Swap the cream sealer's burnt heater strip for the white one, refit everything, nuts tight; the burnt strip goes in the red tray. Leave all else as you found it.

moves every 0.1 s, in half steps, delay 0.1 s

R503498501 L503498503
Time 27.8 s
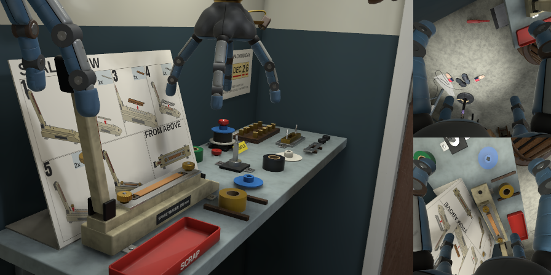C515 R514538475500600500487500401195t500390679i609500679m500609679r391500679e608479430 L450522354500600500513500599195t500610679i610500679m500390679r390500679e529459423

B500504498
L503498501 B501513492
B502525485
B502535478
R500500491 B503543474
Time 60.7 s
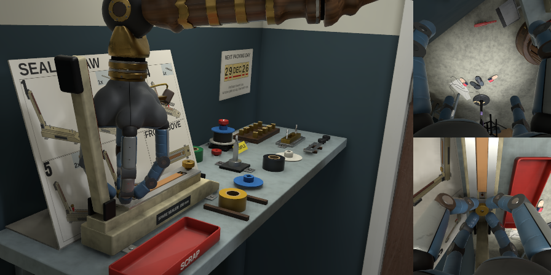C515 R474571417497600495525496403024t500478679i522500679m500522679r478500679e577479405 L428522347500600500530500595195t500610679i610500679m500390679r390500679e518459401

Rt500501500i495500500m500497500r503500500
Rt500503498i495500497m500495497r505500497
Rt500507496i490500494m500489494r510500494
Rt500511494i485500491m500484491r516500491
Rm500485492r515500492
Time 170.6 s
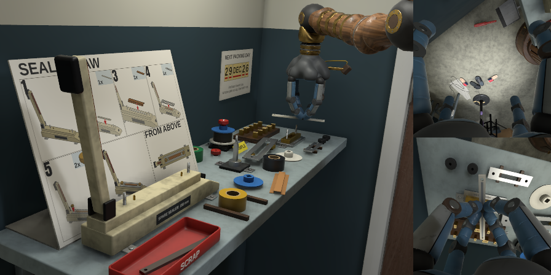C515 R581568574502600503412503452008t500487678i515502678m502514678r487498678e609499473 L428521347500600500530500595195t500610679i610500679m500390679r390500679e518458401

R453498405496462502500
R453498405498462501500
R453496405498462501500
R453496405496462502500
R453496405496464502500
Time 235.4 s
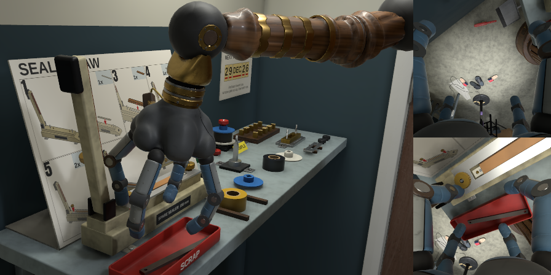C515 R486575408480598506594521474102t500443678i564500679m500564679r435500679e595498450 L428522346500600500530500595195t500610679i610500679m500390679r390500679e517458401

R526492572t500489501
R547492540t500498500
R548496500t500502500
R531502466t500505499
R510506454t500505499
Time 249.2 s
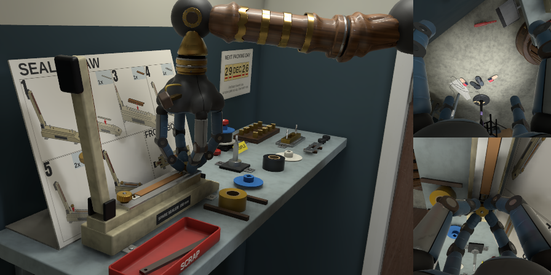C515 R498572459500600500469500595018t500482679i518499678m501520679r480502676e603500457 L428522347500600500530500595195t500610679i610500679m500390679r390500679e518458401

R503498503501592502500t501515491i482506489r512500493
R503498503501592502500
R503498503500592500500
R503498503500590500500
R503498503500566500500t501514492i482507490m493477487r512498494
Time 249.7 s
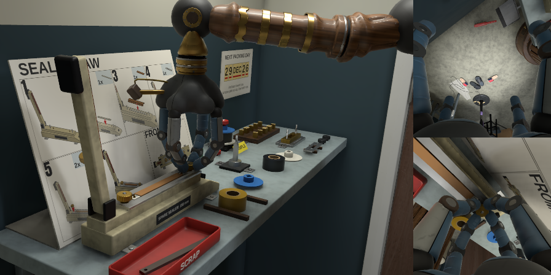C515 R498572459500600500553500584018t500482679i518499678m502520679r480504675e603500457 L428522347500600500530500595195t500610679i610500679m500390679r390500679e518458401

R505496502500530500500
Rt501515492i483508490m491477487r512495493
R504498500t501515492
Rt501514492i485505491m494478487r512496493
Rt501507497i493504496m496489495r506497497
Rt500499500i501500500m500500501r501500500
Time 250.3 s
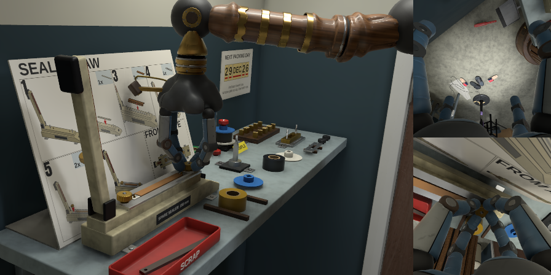C515 R498572459500600500576500565018t500482679i517499678m503519679r479505676e603500457 L428521347500600500530500595195t500610679i610500679m500390679r390500679e518458401

Rm500501500r499500500
Rt500499499i501501500m499502499r498500500
Rt500499499i501501499m499502499r498500500
Rt500497499i503501499m499503499r497500500
Rt500493500i507502500m498506500r493498502
Rt500494500i507502501r494496502
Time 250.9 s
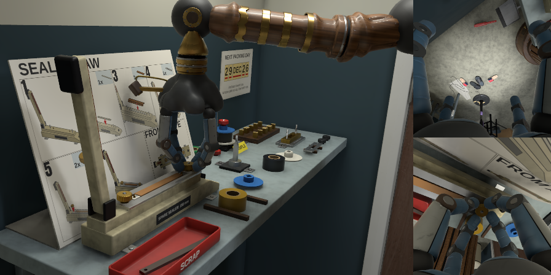C515 R498572459500600500576500565025t500478679i521498678m503522679r476505676e603500457 L428521347500600500530500595195t500610679i610500679m500390679r390500679e518458401

Ri505501501m498503500r496496502
Rr500497501
R502498499500476500500r502498501
R502498499500438500500
R503498501500414500500
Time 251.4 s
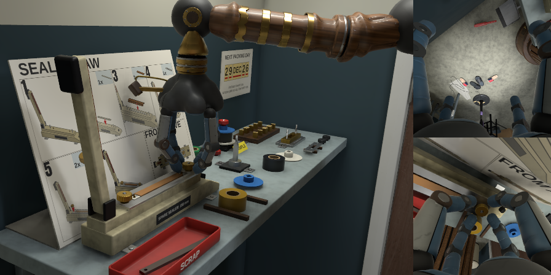C515 R498572459500600500571500570035t500472679i527500679m501527679r472500679e603500457 L428521347500600500530500595195t500610679i610500679m500390679r390500679e518458401

R503498501500408500500
R504500498500408500500
R502500499500408500500
R503498501500410500500
R502498499500410500500
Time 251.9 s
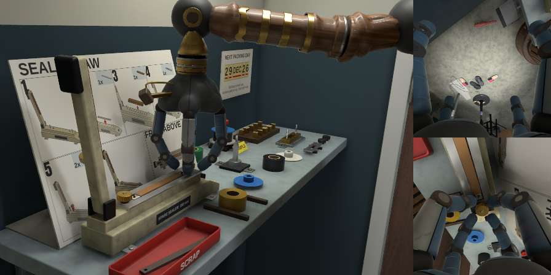C515 R498572459500600500492500600035t500472679i527500679m501527679r473500679e603500457 L428521347500600500530500595195t500610679i610500679m500390679r390500679e518458401

R502500499500408500500
R502498499500408500500
R503498501500408500500
R503498501500408500500
R503500501500410500500
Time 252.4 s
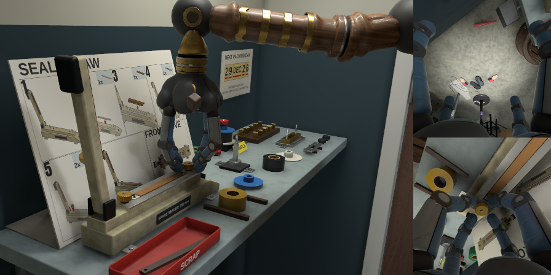C515 R498572459500600500418500557035t500472679i529501679m501527679r473500679e603500458 L428521347500600500530500595195t500610679i610500679m500390679r390500679e518458401

R502500499500410500500i498499500
R502498499500408500500
R502498499500408500500
R502498499500430500500
R502498499500468500500
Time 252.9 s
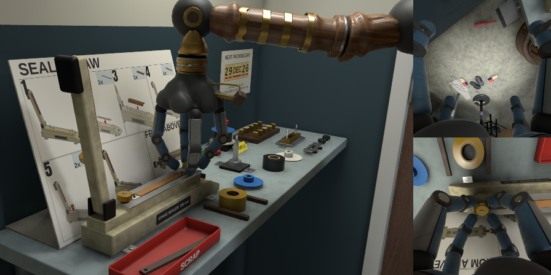C515 R498572459500600500404500472035t500472679i527500679m501527679r473500679e603500458 L428521347500600500530500595195t500610679i610500679m500390679r390500679e518458401

hold
R503498501
Rt500503500i497500500m499498500r503500500
Rt500505500i495500500m499495500r505500500
Rt500505500i494500500m500495500r505500500
Rt500505500i494500500m500495500r505500500
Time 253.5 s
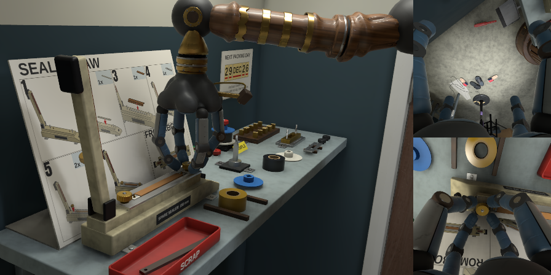C515 R498572459500600500409500459031t500475679i525500679m500525679r475500679e603500458 L428521347500600500530500595195t500610679i610500679m500390679r390500679e518458401

Rt500505500i494500500m500495500r505500500
Rt500505500i499500499m500495500r505500500
Rt500500499m500499500r506500500
Rt500505497i490500495m500492496r508500496
Rt500510495i483500492m500486492r513500492
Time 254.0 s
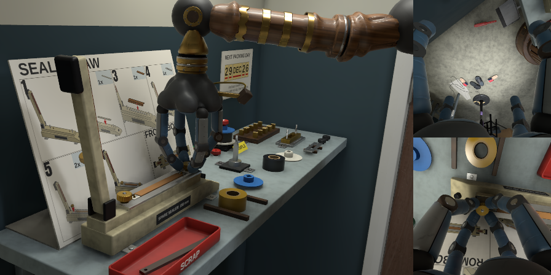C515 R498572459500600500409500459022t500479679i522500679m500521680r481500680e603500458 L428521347500600500530500595195t500610679i610500679m500390679r390500679e518458401

Rt500511494i482500491m500485491r514500490
R502498499500506500500t500510495r514500492
R502498499500538500500i484500492r514500492
R502498499500574500500
R502498499500590500500i484502492
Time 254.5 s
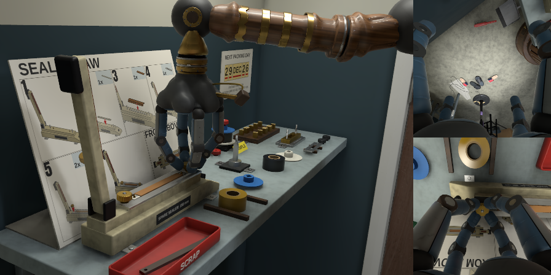C515 R498572459500600500402500479019t500481679i520498679m502519678r481502678e603500458 L428521347500600500530500595195t500610679i610500679m500390679r390500679e518458401

R502498499500594500500i484505492m495486493r513495493
R501498502500594500500i485509493m493486493r514492493
R501498502500592500500i486511493m492486493r514489493
R501498502501592502500i486512493m491487493
R503498501501594502500t500512493i485513492m489486492r517487490
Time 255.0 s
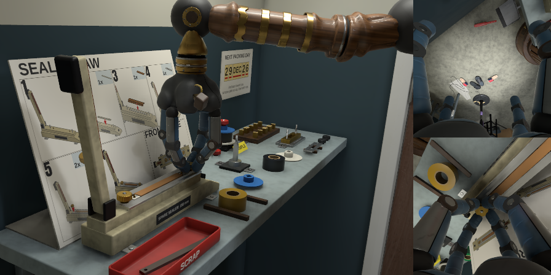C515 R498572459500600500422501562018t500480679i518494678m505518678r481506679e603500458 L428521347500600500530500595195t500610679i610500679m500390679r390500679e518458401

R503498501500592500500t500514492i482514490m489483490r520486488
R503498501500562500500t500515492i482515489m488482489r521484487
R503498503500524500500i482516489m487482489r521482487
Rt501515492i483510490m486484490r521482487
R504498500500502500500
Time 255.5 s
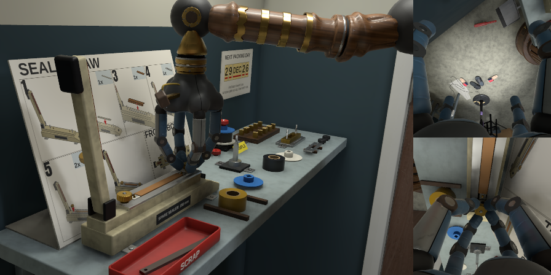C515 R498572459500600500465500594017t500480679i517501678m505517677r481507679e603500458 L428522347500600500530500595195t500610679i610500679m500390679r390500679e518458401

Rt501515491i483507490m485484491
Rt501513493i486504492m487486492r519485489
Rt500506497i494503497m496494497r508496496
Rt500499500i500501500m500501500r499500500
Rt500499500i501501500
Rt500498500i501501500m498502500r498499500
Rt500498500i502501500m498502500r498498500
Rt500496500i504501499m498504500r495498500
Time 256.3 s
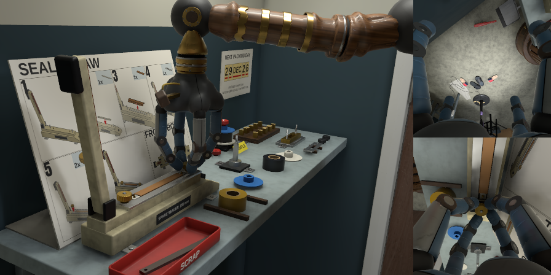C515 R498572459500600500465500594022t500478679i520500679m507519678r479508679e603500458 L428521347500600500530500595195t500610679i610500679m500390679r390500679e518458401

Rt500494500i510500499m496510500r492496500
Ri508500499m496508500r493495500
Rm497505501r496495501
Ri501499501m498502501
R502488499r500498500
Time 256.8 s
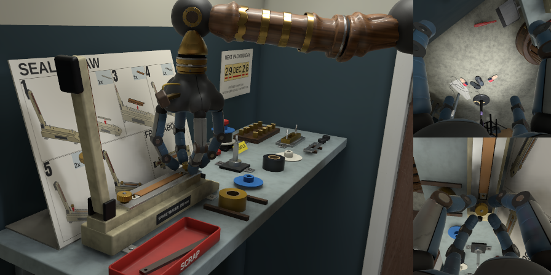C515 R498572459500600500465500594037t500471679i529501678m502528678r472502679e603500458 L428521347500600500530500595195t500610679i610500679m500390679r390500679e518458401

R502474499500498500500
R507460497500482500500
R514452492500460500500t500499500i501500500m500501500r499500500
R531448477500448500500t500493500i507500500m500507500r493500500
R550448460500446500500t500488500i512500500m500512500r488500500
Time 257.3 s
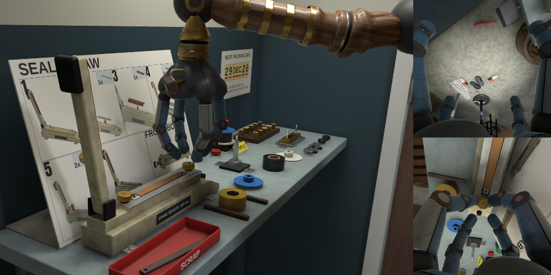C515 R499564458500600500451500587038t500471679i529500679m500529679r472500679e604500458 L428522347500600500530500595195t500610679i610500679m500390679r390500679e518458401

R563454450500446500500t500484499i516500500m500516500r484500500
R568462446499446498500t500484499i518500500m500518500r482500500
R564468447501446497500t500483500i518500500m500518500r481500500
R558472452501446497500t500483500i518500500m500518500r481500500
R547480464499446498500t500483500i518500500m500518500r482500500
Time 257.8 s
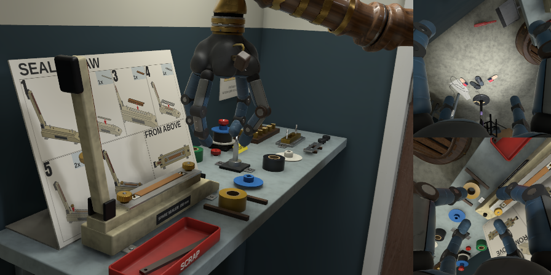C515 R515552445499600500414499551083t500448679i551500679m500551679r449500679e618501457 L428521347500600500530500595195t500610679i610500679m500390679r390500679e518458401

R534484474499448498500t500483500i518500500m500518500r482500500e515500509
R519490485499464498500i513500500m500513500e502500510
R508496494
hold
hold
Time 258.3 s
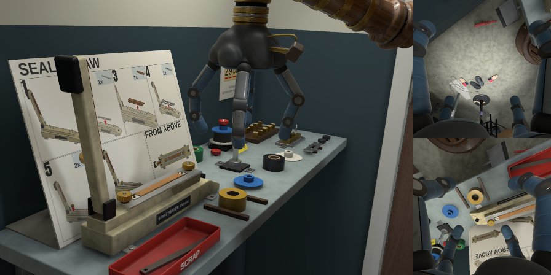C515 R523548439500600500401500516128t500426679i573500679m500573679r427500679e623501458 L428521347500600500530500595195t500610679i610500679m500390679r390500679e517458401

hold
hold
hold
hold
hold
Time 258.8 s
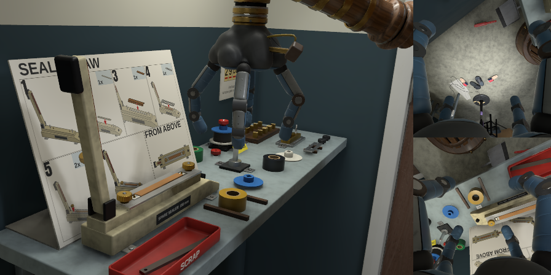C515 R523548439500600500401500517129t500426679i574500679m500574679r426500679e623501458 L428521347500600500530500595195t500610679i610500679m500390679r390500679e518458401

hold
hold
hold
hold
hold
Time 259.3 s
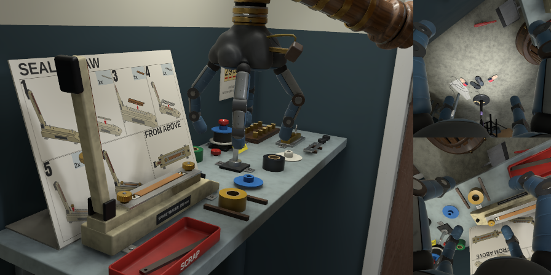C515 R523548439500600500401500517129t500426679i574500679m500574679r426500679e623501458 L428521347500600500530500595195t500610679i610500679m500390679r390500679e518458401

done
